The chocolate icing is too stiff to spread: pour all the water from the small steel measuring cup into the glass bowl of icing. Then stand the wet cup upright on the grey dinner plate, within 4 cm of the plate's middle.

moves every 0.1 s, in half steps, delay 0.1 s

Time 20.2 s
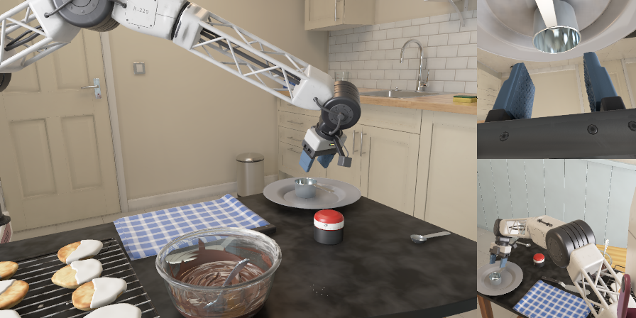C514 R548566501476587544413501452054e417459480

R484472527
R491486514
hold
hold
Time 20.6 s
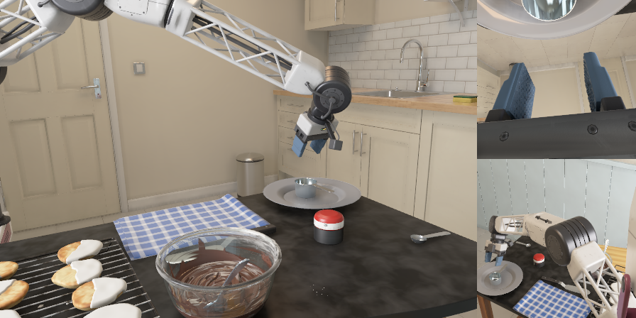C514 R545559507476587544413500451054e413453483

hold
R500500500
hold
hold
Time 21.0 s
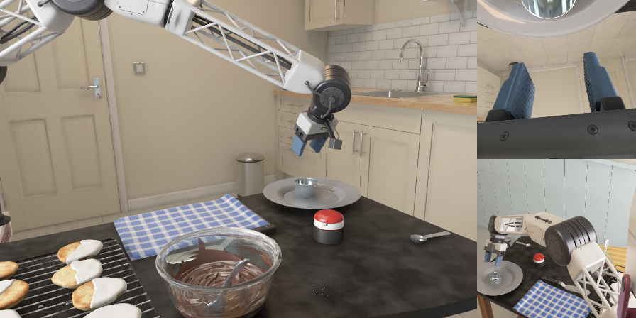C514 R545558507476587544413500451054e413453483

hold
hold
hold
hold
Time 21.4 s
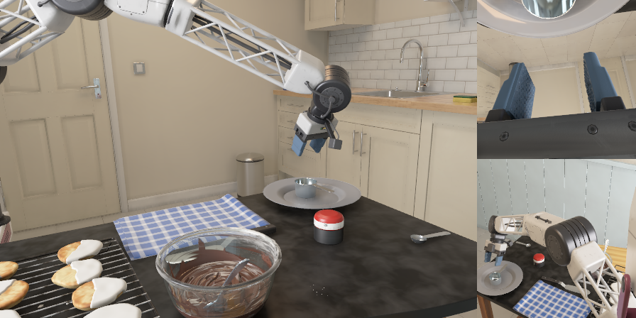C514 R545558507476587544413500451054e413453483

hold
hold
hold
hold
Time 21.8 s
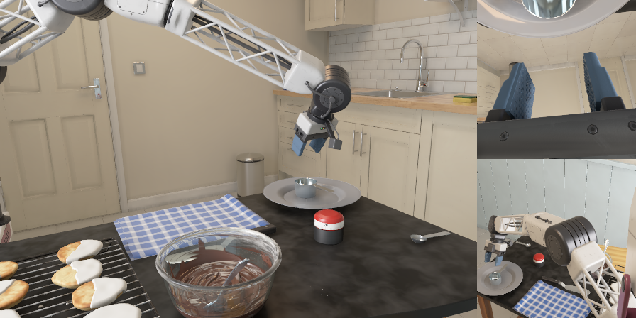C514 R545558507476587544413500451054e413453483

hold
hold
hold
hold
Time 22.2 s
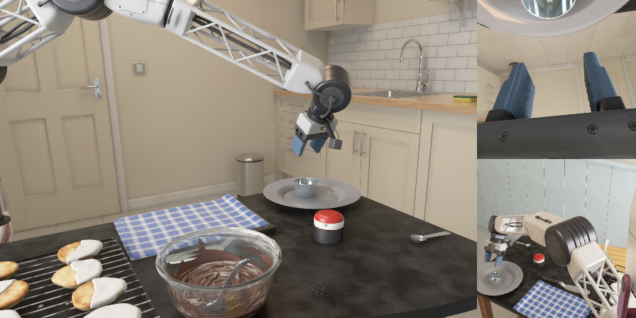C514 R545558507476587544413500451054e413453483

hold
hold
hold
hold
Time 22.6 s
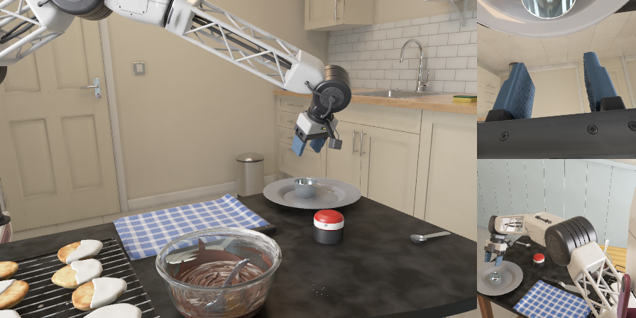C514 R545558507476587544413500451054e413453483

hold
hold
hold
hold
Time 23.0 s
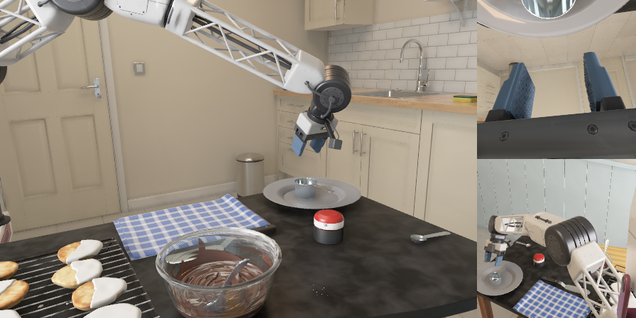C514 R545558507476587544413500451054e413453483

done
